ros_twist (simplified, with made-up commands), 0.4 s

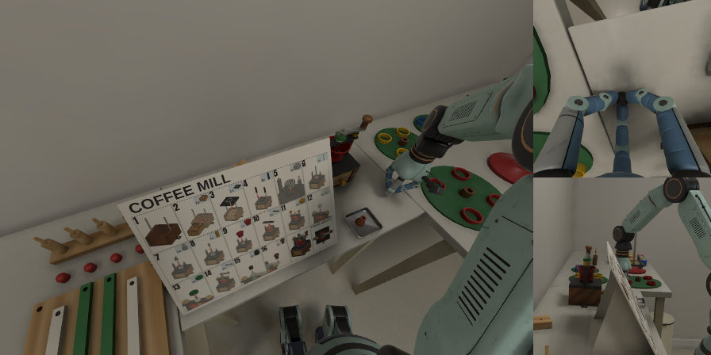R 422 -202 18, 0 0 -100, 29 96 0, 12, tips 0 -15 146, 13 7 146, -11 7 146. Camera 52 209 557, 61 0 -79, -1 -100 0

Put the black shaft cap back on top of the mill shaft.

twist: {linear: {x: 0.006, y: 0.012, z: 0.086}, angular: {x: 0.00, y: 0.00, z: 0.00}}
gripper: {position: 0.000}
thumb: {thumb_x: 0.000, thumb_y: 0.003, thumb_z: -0.001}
index: {index_x: 0.000, index_y: 0.000, index_z: 0.000}
middle: {middle_x: 0.000, middle_y: 0.000, middle_z: 0.000}
